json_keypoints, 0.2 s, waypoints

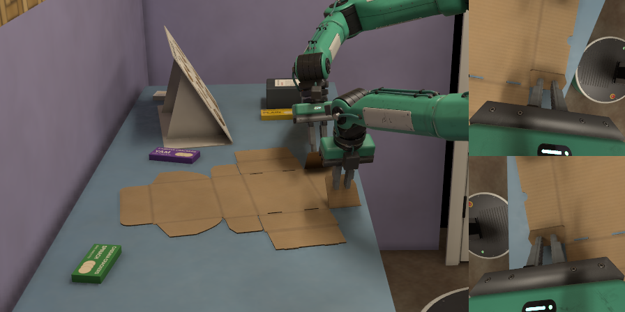R 547 -106 55, 0 33 -94, 100 -1 0, 15. L 550 101 55, 0 -34 -94, -100 1 -1, 15. Base. Camera 1005 1595 727, -13 -92 -36, -99 16 -4
{"right": {"points": [547.0, -146.0, 168.1, 529.5, -106.1, 54.9, 564.5, -106.4, 54.8]}, "left": {"points": [550.0, 141.6, 167.7, 532.7, 101.1, 54.7, 567.9, 100.9, 54.8]}, "base": [0.0, 0.0, 0.000]}

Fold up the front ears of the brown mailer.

{"right": {"points": [547.2, -129.7, 147.0, 529.7, -88.6, 34.2, 564.8, -88.9, 34.1]}, "left": {"points": [549.5, 125.1, 146.3, 532.9, 83.3, 33.7, 567.9, 83.1, 34.0]}, "base": [0.1, -0.2, 0.000]}
